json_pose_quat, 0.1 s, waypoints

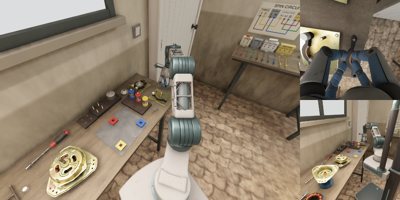R 604 -357 899, -1 3 -100, -20 -98 -2, 22, tips 0 -22 157, 19 0 156, 0 19 155, -22 0 157. Base. Camera 10 123 1531, 60 -34 -73, -49 -87 0
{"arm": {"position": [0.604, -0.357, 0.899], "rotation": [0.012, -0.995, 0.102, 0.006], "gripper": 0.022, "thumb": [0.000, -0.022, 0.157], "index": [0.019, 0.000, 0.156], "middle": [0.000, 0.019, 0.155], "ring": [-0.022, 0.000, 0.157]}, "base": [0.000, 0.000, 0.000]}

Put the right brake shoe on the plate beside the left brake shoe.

{"arm": {"position": [0.598, -0.344, 0.921], "rotation": [0.003, -0.962, -0.271, 0.001], "gripper": 0.006, "thumb": [0.000, -0.012, 0.153], "index": [0.014, -0.003, 0.154], "middle": [-0.003, 0.015, 0.153], "ring": [-0.007, -0.003, 0.150]}, "base": [0.001, 0.000, 0.000]}
